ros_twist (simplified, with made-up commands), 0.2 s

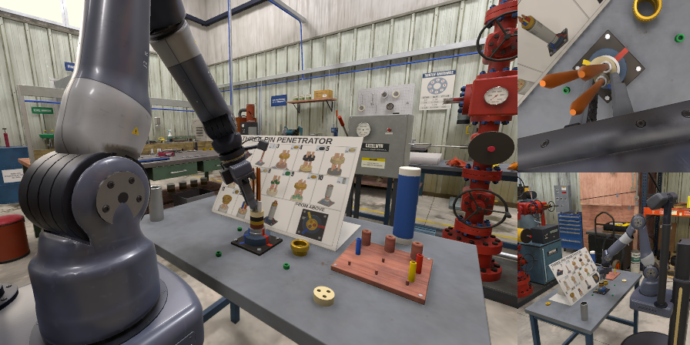R 435 48 122, 30 -17 -94, -49 -87 0, 19. Base. Camera -39 -364 319, 76 62 -18, 63 -78 -1

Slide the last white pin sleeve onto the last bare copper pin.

twist: {linear: {x: -0.001, y: 0.001, z: 0.004}, angular: {x: 0.00, y: 0.00, z: 0.00}}
gripper: {position: 0.019}
cmd_vel: {linear: {x: 0.000, y: 0.000}, angular: {z: 0.00}}
